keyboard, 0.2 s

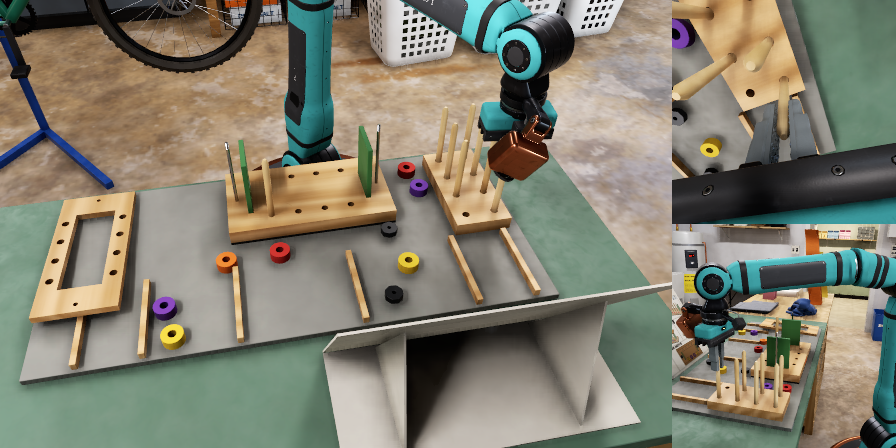R 286 609 764, 0 100 0, 100 0 4, 11. Camera 749, -1 70 72, 100 1 0

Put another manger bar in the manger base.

> r27 x11
